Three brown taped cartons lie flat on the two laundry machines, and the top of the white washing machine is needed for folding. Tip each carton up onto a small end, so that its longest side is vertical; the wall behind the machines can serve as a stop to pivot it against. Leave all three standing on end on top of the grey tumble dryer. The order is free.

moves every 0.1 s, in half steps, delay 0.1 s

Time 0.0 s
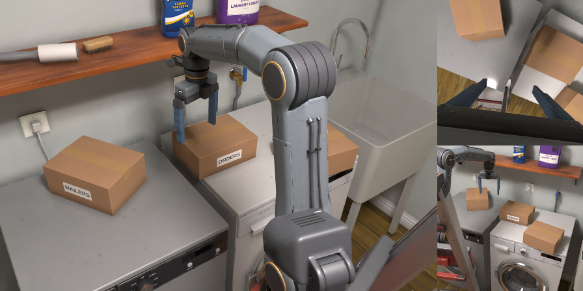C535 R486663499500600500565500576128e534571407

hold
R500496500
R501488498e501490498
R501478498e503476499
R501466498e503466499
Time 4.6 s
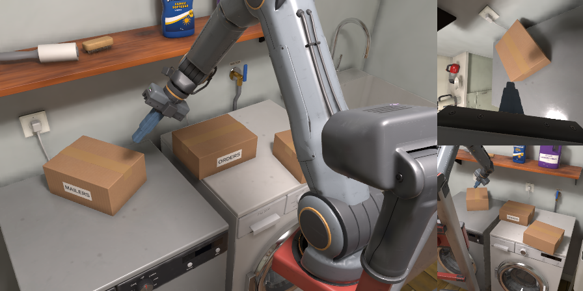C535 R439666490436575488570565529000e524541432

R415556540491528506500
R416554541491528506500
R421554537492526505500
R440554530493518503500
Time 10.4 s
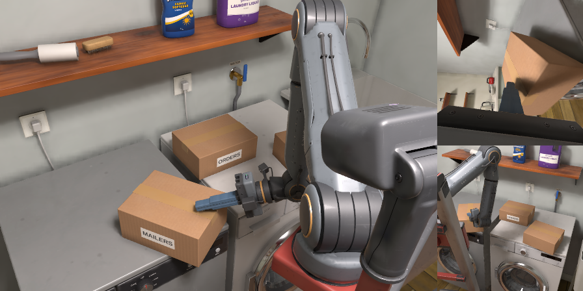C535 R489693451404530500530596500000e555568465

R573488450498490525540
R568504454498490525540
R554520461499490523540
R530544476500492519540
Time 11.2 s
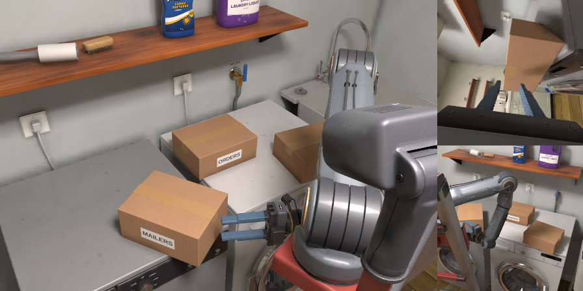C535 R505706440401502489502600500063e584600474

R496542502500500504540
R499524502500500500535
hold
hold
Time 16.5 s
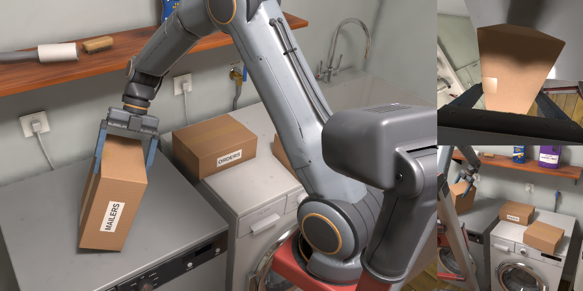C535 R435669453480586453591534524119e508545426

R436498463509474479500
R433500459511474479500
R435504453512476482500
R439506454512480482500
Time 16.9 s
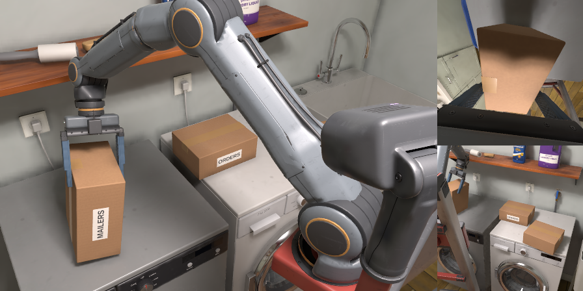C535 R421669445506591458589514544119e492554422

R451512461510484485500
R467516474505490492500
R486518489502496497500
R495518497
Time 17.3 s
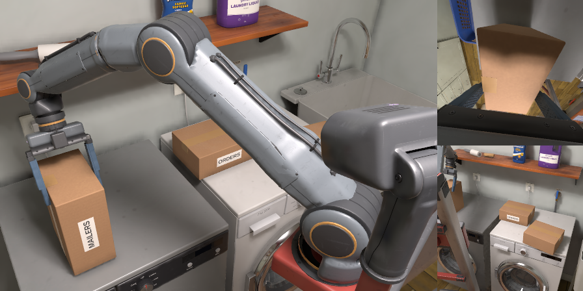C535 R410672437522592466583500555119e480564416

R500514500
R501508503
R500506500
hold
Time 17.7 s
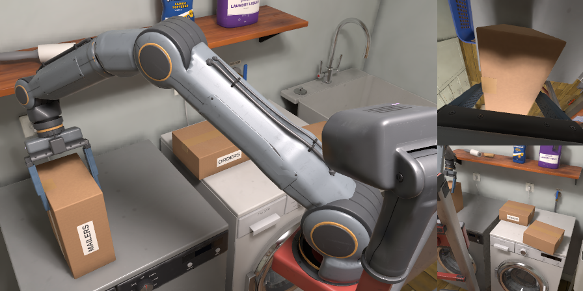C535 R410675437522592467583500556119e479565416

hold
hold
R500502500500500500510
R500500500
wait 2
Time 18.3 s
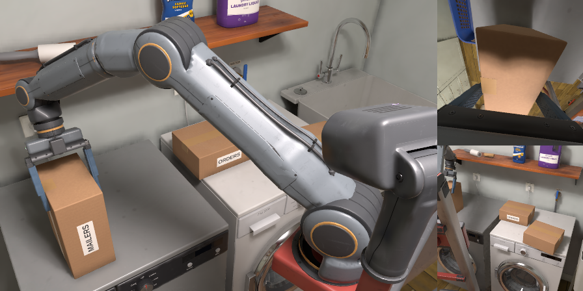C535 R410675437522592467583500555119e479565416

hold
R500498500
hold
hold
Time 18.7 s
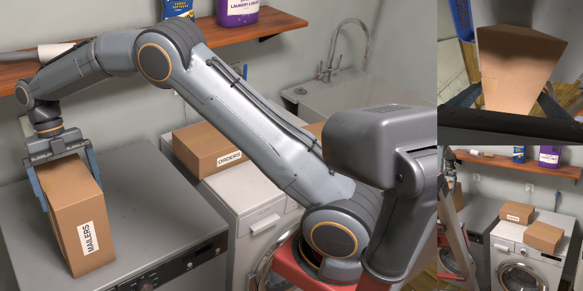C535 R410675437522592467583500556128e479565416

R500500500
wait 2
R498484503
R497468505
R493446510
R492434512
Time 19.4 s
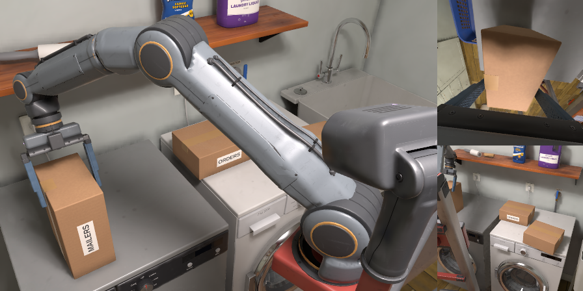C535 R409671437522592467583500556128e479565416

R493426515
R497426515502500501500
R508440529504500505500
R521460545507500507500
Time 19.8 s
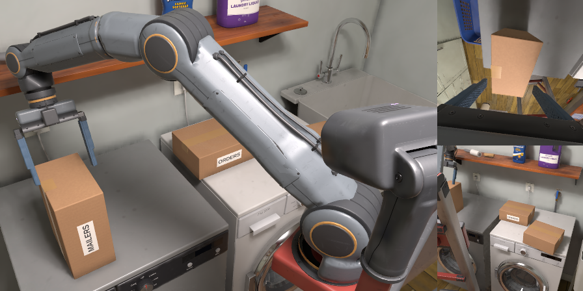C535 R408655441521592468583500556128e482561416

R536490566510500511500
R548512584515500514500
R554524592515500517500
R554526592515500517500
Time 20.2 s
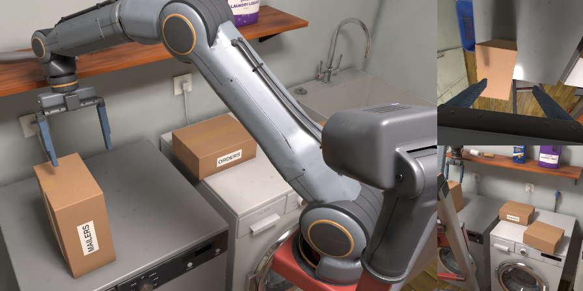C535 R416654456512596476583503556128e490554418

R556526594518500516500
R554526592518500516500
R554526592518500516500
R555528595518500516500
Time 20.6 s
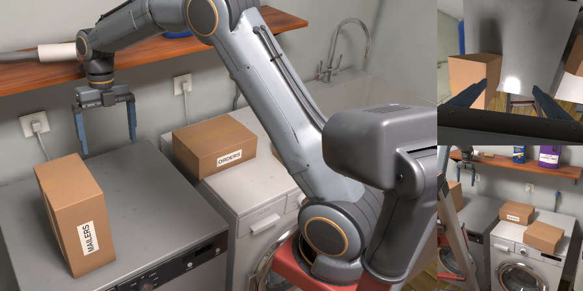C535 R428660476500599487583508556128e501548422

R555526595518500516500
R555526595517502518500
R554526592517502518500
R556526594518500516500
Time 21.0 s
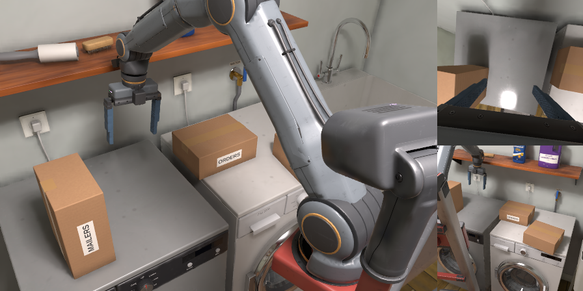C535 R440666497486599499582512556128e510545427

R554526592516500515500
R554526592516500515500
R554526592518500516500
R555528595517502518500
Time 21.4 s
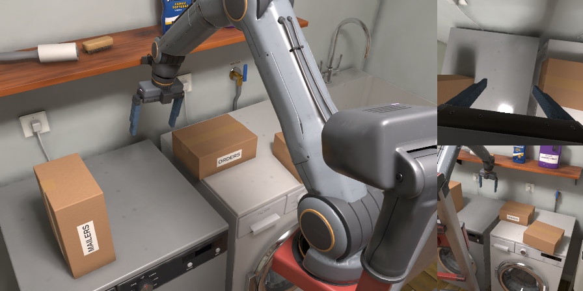C535 R452672517474596510580515558128e517546434

R556528594517502518500
R554528592518500516500
R554526592518500516500
R555528595518502516500
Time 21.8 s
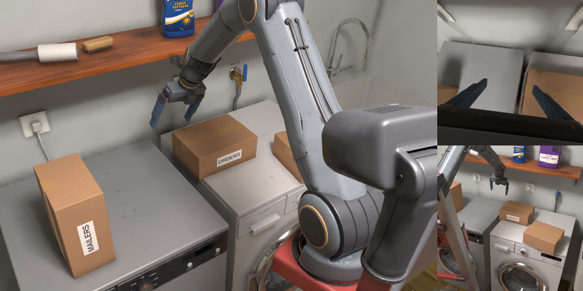C535 R463678538462590522578518560128e525550443

R555526595517502518500
R553526594517500518500
R554526592518500516500
R554526592518500516500
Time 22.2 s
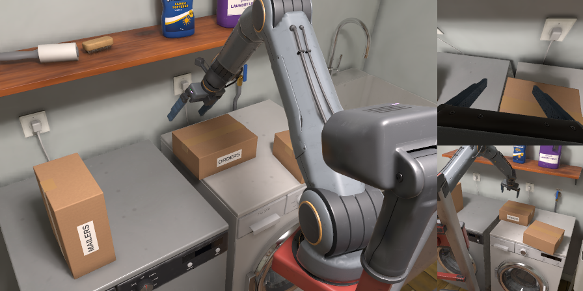C535 R475684558451581532576521562128e532559455

R548524591516500515500
R539524587515502514500
R516518575511502512500
R495514563507500507500
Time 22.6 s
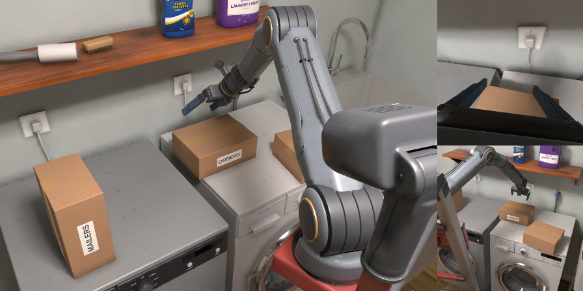C535 R485689577443571540574523564128e540572466

R480512554
R472510546
R475506539
R483504527
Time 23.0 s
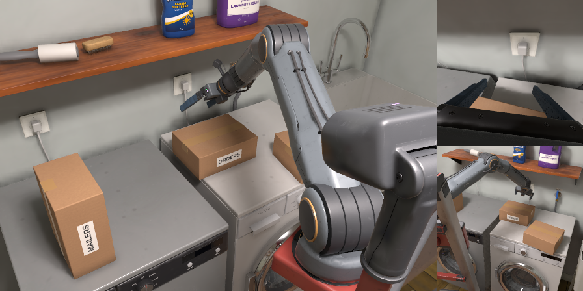C535 R481692589441570541573523565128e539584471

R491502513
R495500504
hold
hold
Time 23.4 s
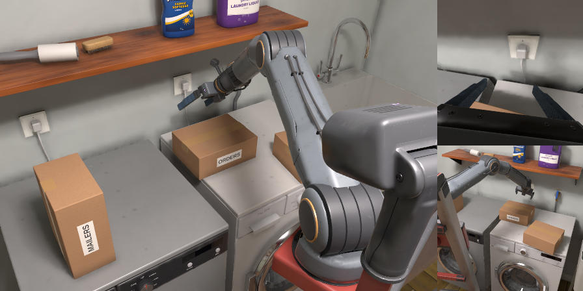C535 R479692591441569542573523565128e538588473

R500516500498500496500
R502534501494500491500
R503554502488500485500
R506564502486500481500
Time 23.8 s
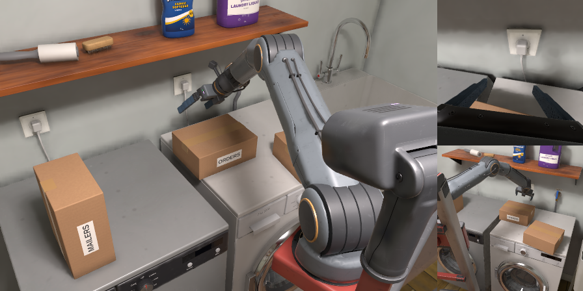C535 R479697592444573540574522564128e537590474

R506572502485500479500
R507568500487502480500
R510550492491502485500
R514532483492500490500
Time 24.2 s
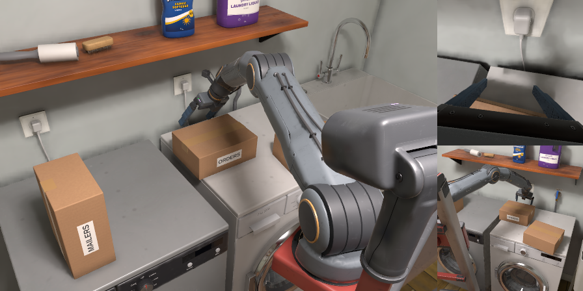C535 R480711592456584531577517562128e534604477

R520510477496502495500
R528500471
R538492460500504500500
R547496454498508499500
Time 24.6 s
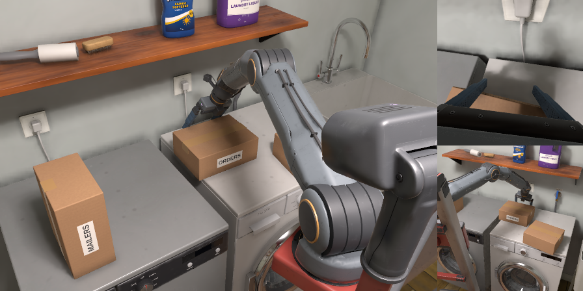C535 R485713586459586530578516560128e534601476

R554498447498508499500
R558498444500508500500
R558500440500510500500
R556500439500510500500
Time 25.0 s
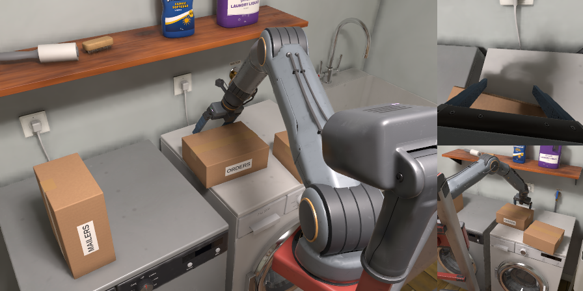C535 R497713575461586533582516555128e539586472

R557500437498508499500
R555500438498508499500
R553500437500510500500
R551500436500508500500
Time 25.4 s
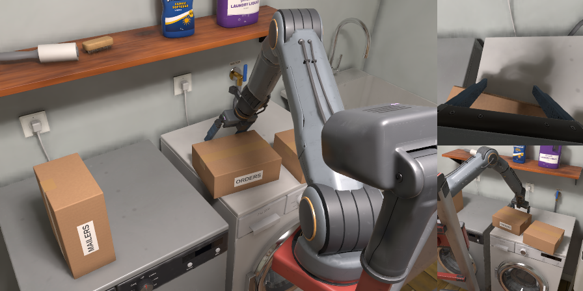C535 R509713562464586535586516549128e544574467

R550500434498508499500
R549502436498508499500
R544500440500508500500
R540500445500508500500
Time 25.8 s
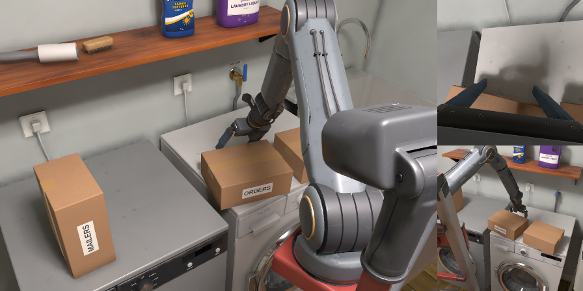C535 R520712548466586538589516543128e549565462

R529500459500506500500
R517502473500504500500
R509502487
hold
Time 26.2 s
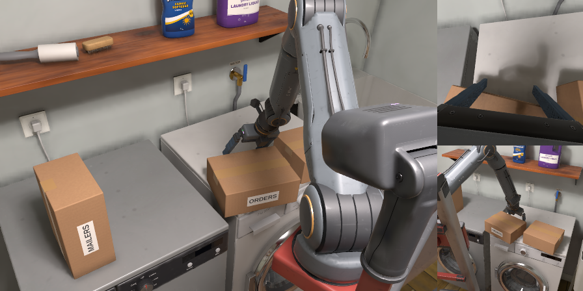C535 R526712540468586539591516539128e552560459

hold
hold
R497490505
R496476509499500502500
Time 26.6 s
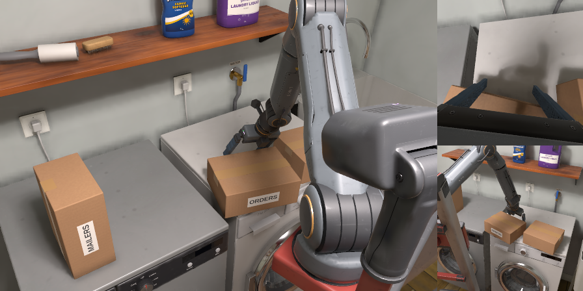C535 R526712540468586539591516539128e552560459

R499452509496500507500
R505434503494498513500
R516420494489498521500
R527418480484498528500
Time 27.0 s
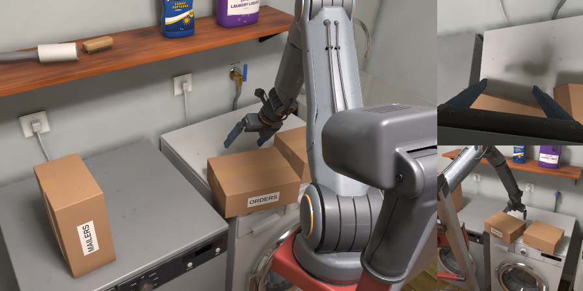C535 R526701541462585536589523539128e554555455

R542426468484496532500
R550440459483496534500
R562458452483496534500
R568472446483496534500
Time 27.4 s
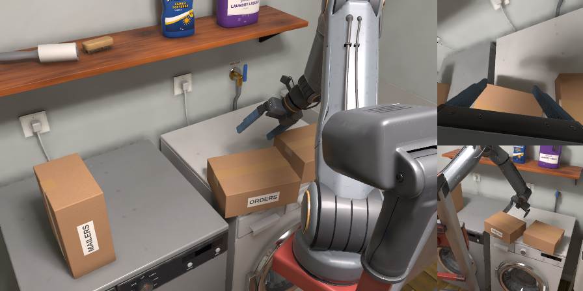C535 R536686534442578525580548536128e565550450

R571480441482496536500
R574484441482498536500
R574488441483498534500
R571494441483496534500
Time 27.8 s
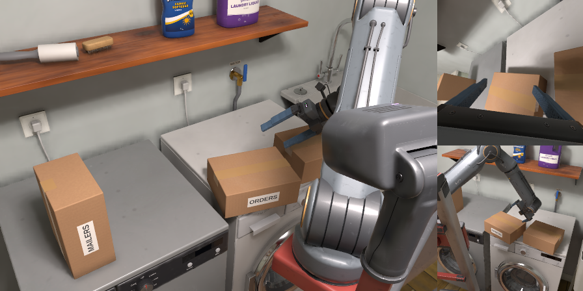C535 R552682522423563515564571530128e582554450

R572502444483496534500
R573510442483496534500
R564526449483496534500
R554546457483496534500
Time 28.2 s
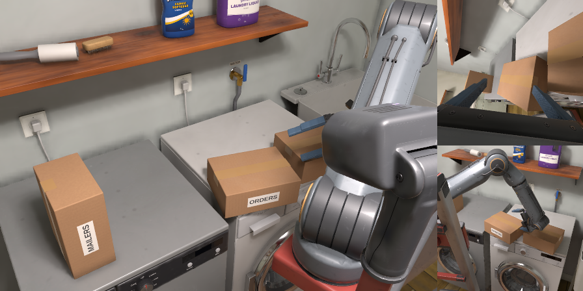C535 R567683509410543506543588521128e599564451

R541568467483496534500
R529582474483496534500
R519590481483496534500
R513588487484498532500
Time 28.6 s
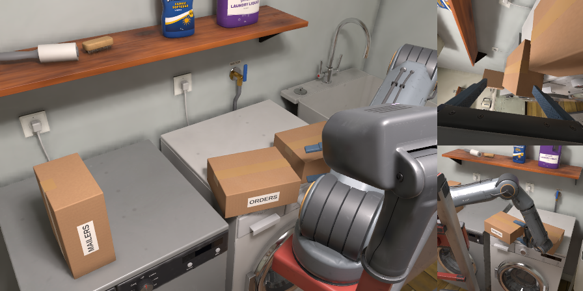C535 R576698503402518499518598510128e613590458

R503580492485500526500
R493564496491500518500
R488544500495500508500
R492528502498500503500
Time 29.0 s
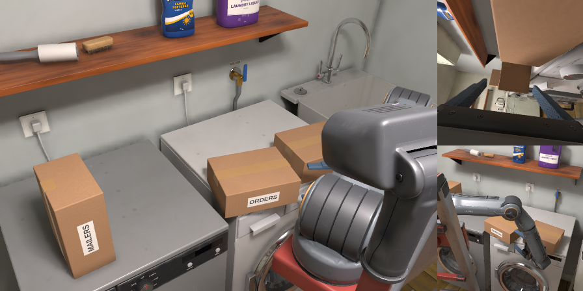C535 R576714501400501497501600500128e618619461

R494512501
hold
hold
hold
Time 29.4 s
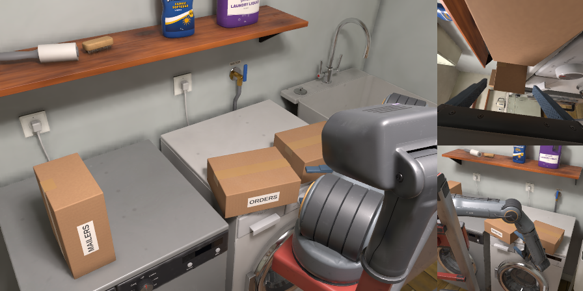C535 R575716501400500497500600500128e617624462

R496500500
R488498500
R477498499
R466498497
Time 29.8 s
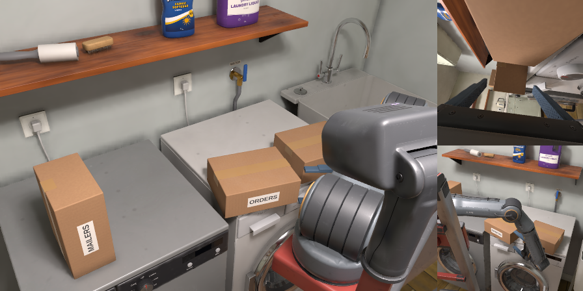C535 R573716501400500497500600500128e617623462

R458500494
R457498493
R457500493
R459500493500500500466
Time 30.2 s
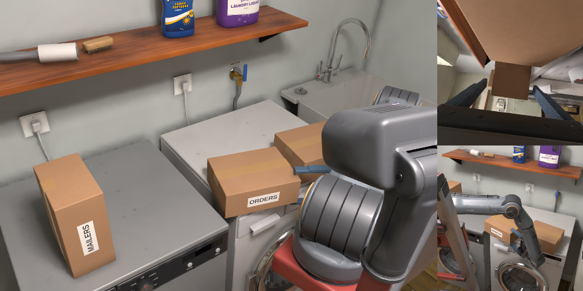C535 R565716500400500497500600500128e613620464

R466500494
R477500495
R488500497
hold
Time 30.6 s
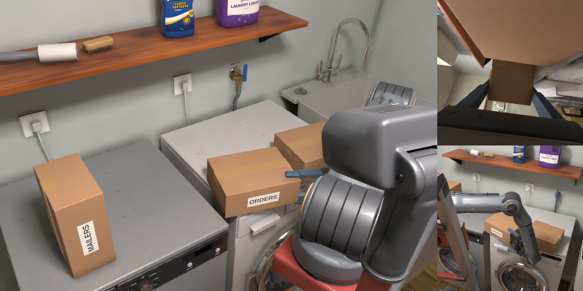C535 R558716499400500497500600500099e610618466

hold
hold
R500498500500500500494
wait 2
R497484498502500494500
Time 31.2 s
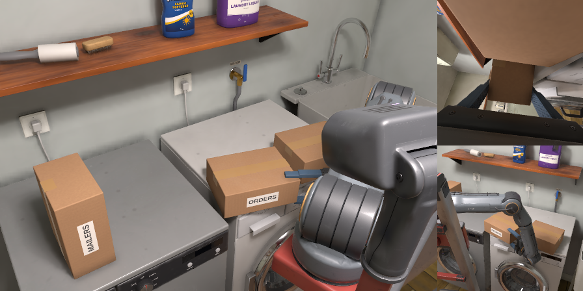C535 R558716499400500497500600500099e609618467

R491468496505500484500
R483450496509500475500
R478440493510500470500
R472432491510500466500
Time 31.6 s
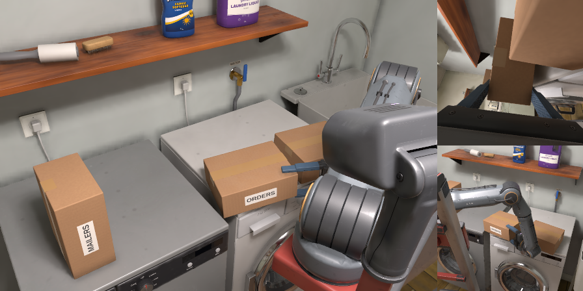C535 R555708498401514498514599504099e608604466

R469432489511500464500
R463436490511498464500
R455438492510498466500
R443440504511496469500
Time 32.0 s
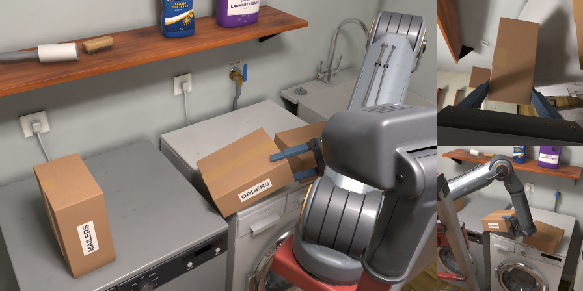C535 R548694496409541500541591513099e597572458

R432442513511494469500
R423444524511490472500
R417448529512490474500
R409448529514490475500
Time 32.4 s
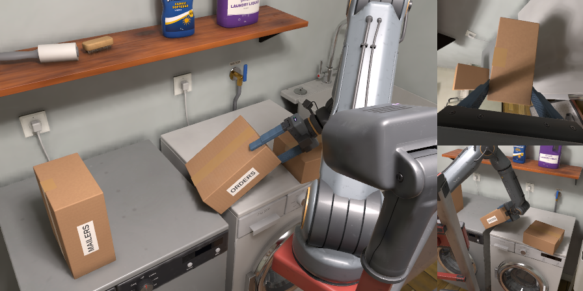C535 R533683499423564500562575521099e577550447

R410452525514490478500
R407456523515490477500
R403462521515490477500
R402468520517490478500
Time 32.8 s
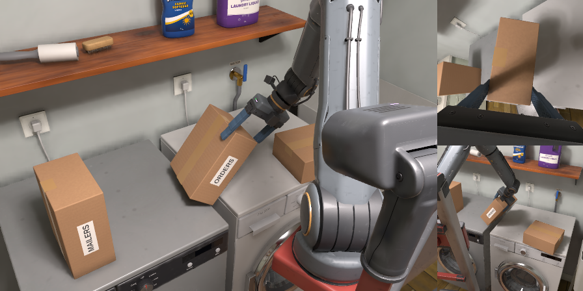C535 R513674504440580502576556533099e558538436

R400474519517488478500
R399478516518488476500
R397482512518488476500
R397488507518490476500
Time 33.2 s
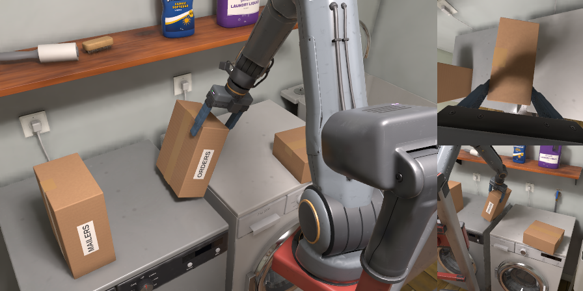C535 R492670508460591508583533545099e543534428

R399492506517490478500
R401496505519490479500
R411502504517490480500
R430506502513492487500
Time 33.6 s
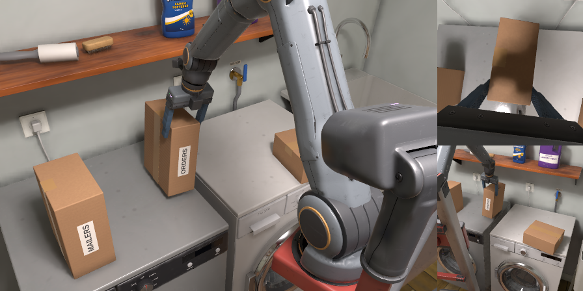C535 R471670509479596518585508553099e529535425

R452512500509496494500
R483514501506498499500
R494516501
R502514501
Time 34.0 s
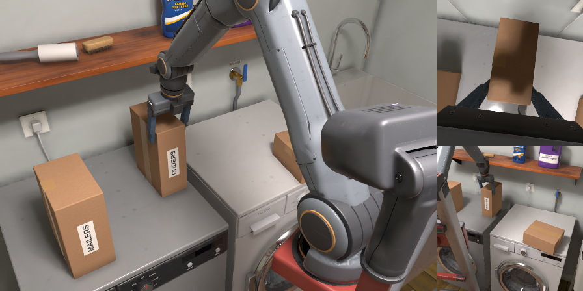C535 R462673509485596522583500556099e521538426

R502508501
R501506498
R501506498
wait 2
R501504498500500500529
R500498500
hold
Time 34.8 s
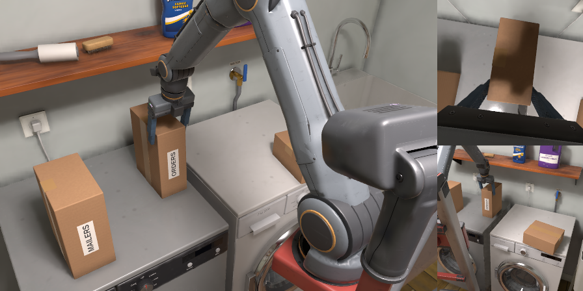C535 R462674509484596523583500556099e521539426

hold
R503498499
hold
hold
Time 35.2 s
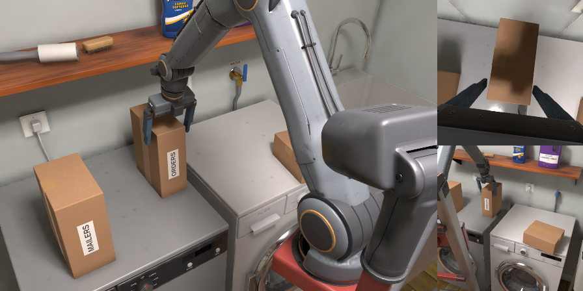C535 R462674509484596523583500556128e521539426

hold
R501486498
R502470497
R504450493
R505438492
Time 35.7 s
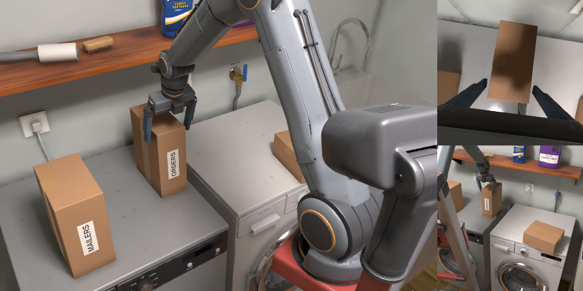C535 R463671509484596523583500556128e522537425

R512432496
R519440503
R540458519500502500500
R558474535
